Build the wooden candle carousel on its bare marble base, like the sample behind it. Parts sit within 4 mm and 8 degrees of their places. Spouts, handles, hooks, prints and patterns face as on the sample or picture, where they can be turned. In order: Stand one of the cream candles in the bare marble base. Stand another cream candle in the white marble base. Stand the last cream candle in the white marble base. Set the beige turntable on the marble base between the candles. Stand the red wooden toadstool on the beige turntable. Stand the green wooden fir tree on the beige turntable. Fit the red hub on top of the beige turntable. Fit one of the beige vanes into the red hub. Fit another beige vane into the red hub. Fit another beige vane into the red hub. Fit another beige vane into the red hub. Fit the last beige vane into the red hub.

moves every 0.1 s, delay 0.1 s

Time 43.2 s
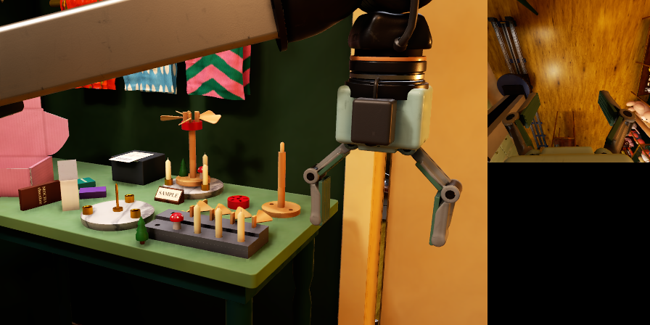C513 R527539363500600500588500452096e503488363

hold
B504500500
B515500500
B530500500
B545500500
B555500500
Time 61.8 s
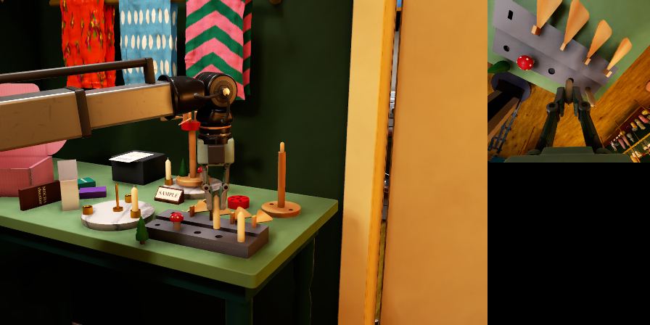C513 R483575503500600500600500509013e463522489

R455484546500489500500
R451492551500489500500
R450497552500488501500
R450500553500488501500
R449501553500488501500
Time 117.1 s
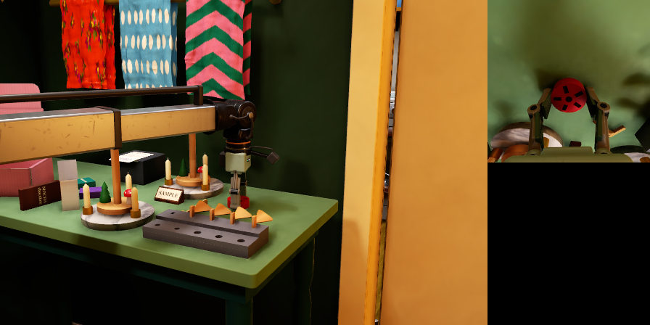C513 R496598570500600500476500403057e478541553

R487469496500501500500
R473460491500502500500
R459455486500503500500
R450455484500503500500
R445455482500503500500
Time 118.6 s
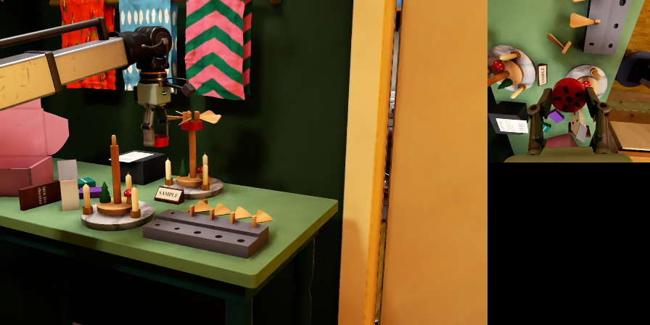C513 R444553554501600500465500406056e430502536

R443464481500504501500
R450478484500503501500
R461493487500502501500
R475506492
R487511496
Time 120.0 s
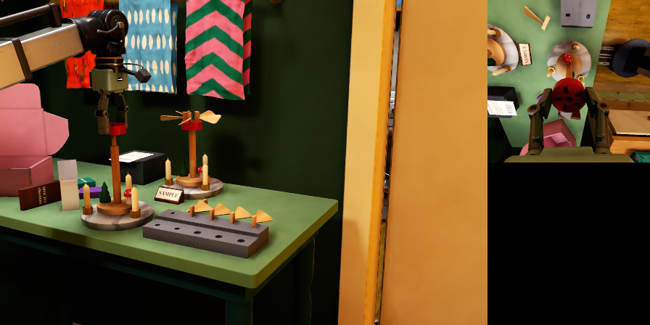C513 R422546548500600500461500408056e409495527

R500504499
R500506500
R500508500
R500511500
R500512500
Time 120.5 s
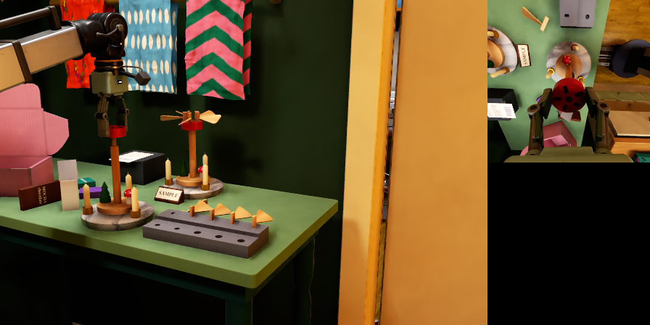C513 R422548547501600500460500408056e408497527

R500514500
R500515500
R500516500
R500515500
R500514500
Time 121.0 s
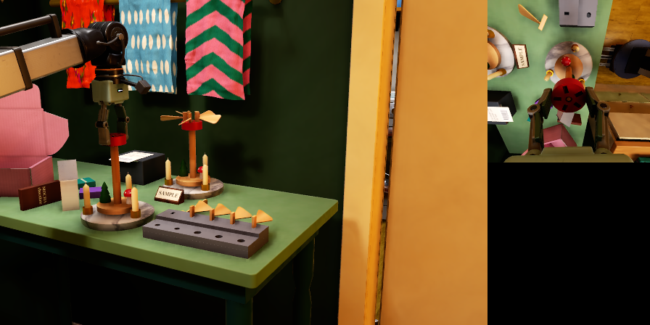C513 R422552547501600500460500408056e408501527

R500511500
R501510500
R501506500
R501502500
R500501500
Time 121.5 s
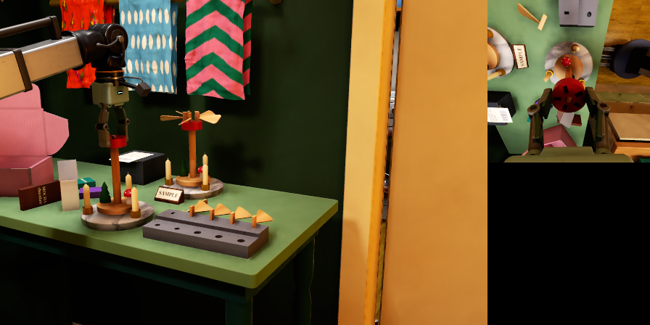C513 R422553547501600500460500408056e409502527

hold
hold
hold
R500501500500500500515
hold
hold
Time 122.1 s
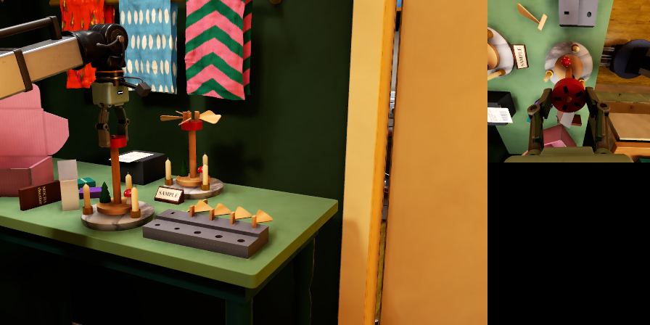C513 R422553547501600500460500408061e408502527

hold
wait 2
R500490500
R500480500
R500473500
R505473501500502500500
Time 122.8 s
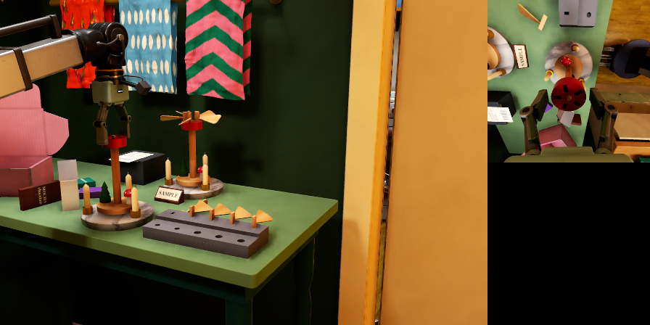C513 R422551547501600500460500408072e408500527

R529483507500514500500
R558494514500527500500
R580507519500538501500
R587520521500542501460
R578536519500538500460
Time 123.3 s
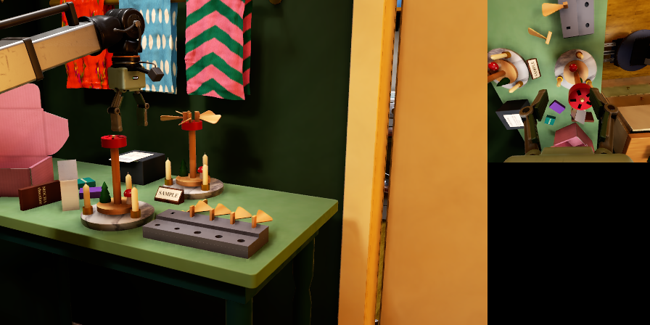C513 R435545550501600500442500418072e420495531

R564551515500531500460
R542564510500521499470
R524572505
R510576502
R503576500
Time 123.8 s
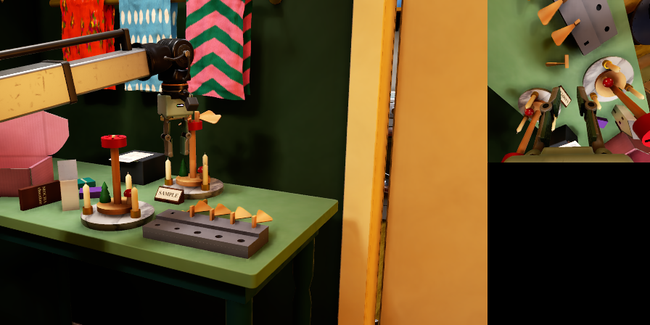C513 R459564555500600499415499447029e442511537

R500568500
R500557500501500500500
R500542500
R500528500
R500516500
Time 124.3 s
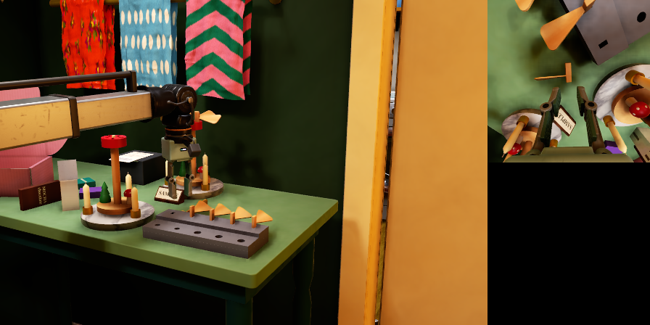C513 R459589556500600500415500448029e443533537

hold
hold
hold
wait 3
R499507500
R499513500
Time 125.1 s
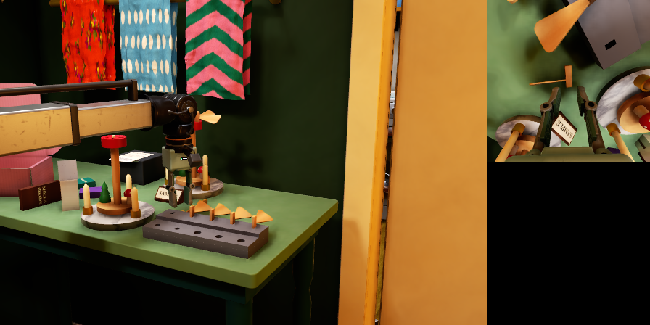C513 R459593556500600500415500448029e443536537

R499517500
R499516500
R499511500
hold
R500503500
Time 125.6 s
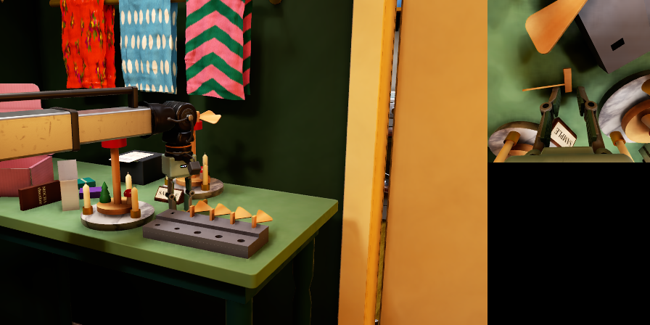C513 R459598556500600500415500448029e443541537

R500501500500500500478
hold
hold
hold
hold
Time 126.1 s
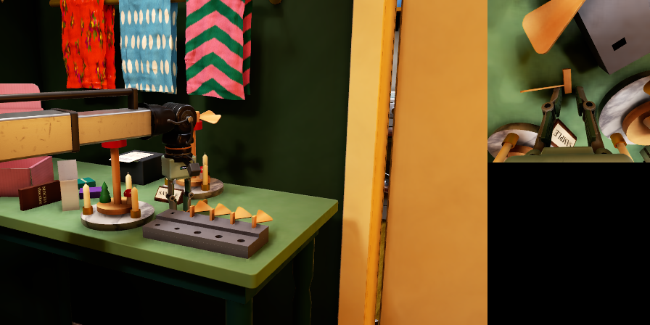C513 R459599556500600500415500448016e443541537

hold
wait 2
R500487500
R500472500
R500449500
R500432500
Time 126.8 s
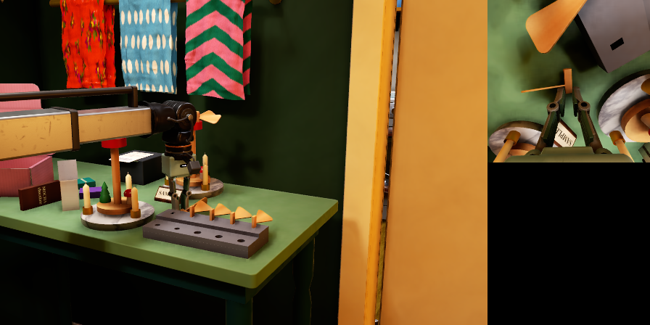C513 R459596556500600500415500448012e443539537

R500419500500499500500
R499413500499497499500
R496414499499487496500
R492420497499476491500
R489435496498465487500
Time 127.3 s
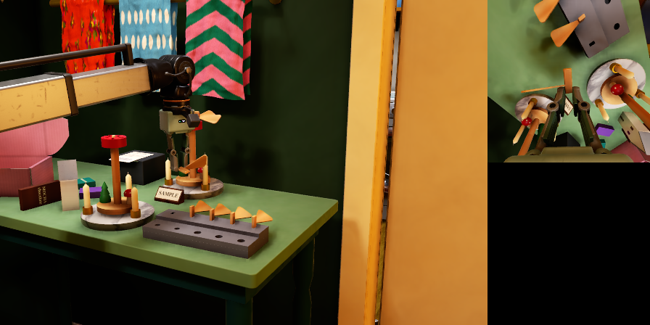C513 R459567556501600500416501445012e442513537

R486452495497458484500
R485468494494454482500
R485479495492452482500
R485484494489452481500
R485487495487453481500
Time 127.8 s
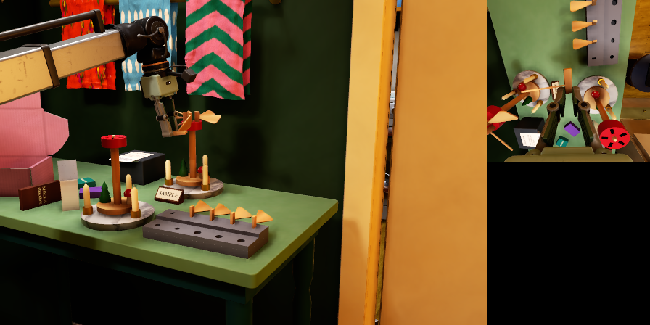C513 R454548554521598501456510411012e427498534

R485487495485454481500
R484487494483454481500
R484487494481455481500
R484487494479456481500
R484487495476458480500
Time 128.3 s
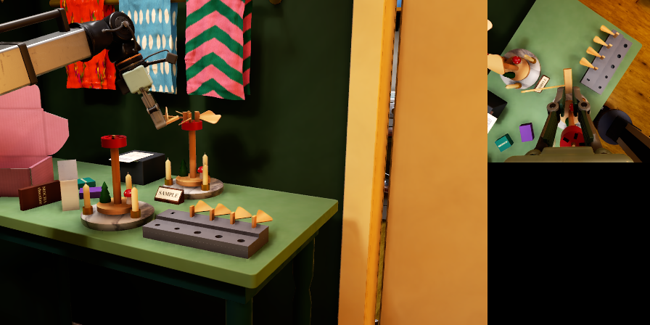C513 R448543552544590502518494402012e410498530

R485487495474459480500
R485487495472460480500
R484487494471462480500
R484487494469463480500
R484487494467465480500
